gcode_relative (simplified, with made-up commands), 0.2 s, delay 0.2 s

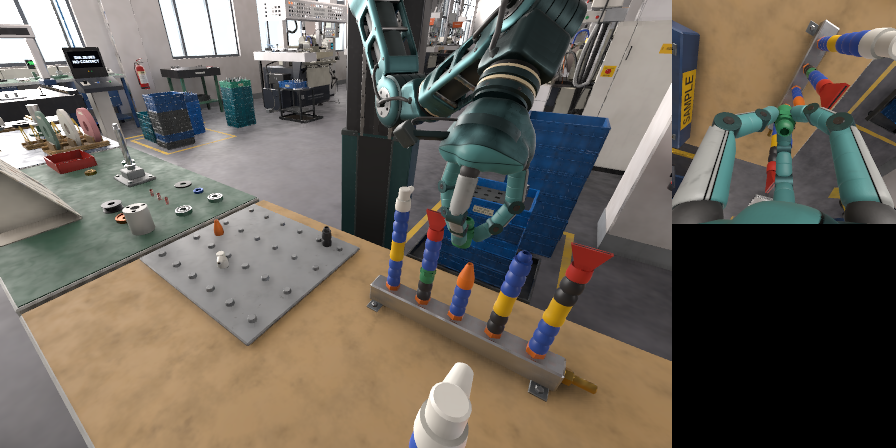R 441 309 225, 1 -1 -100, -97 25 -1, 16, tips 0 -15 152, 15 9 152, -14 8 152. Base. Camera 815 308 438, -76 -38 -52, -45 89 -1

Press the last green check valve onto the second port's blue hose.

G91 G1 X-8.3 Y25.1 Z-0.5 A-0.1 B-0.2 C1.3 S0.6
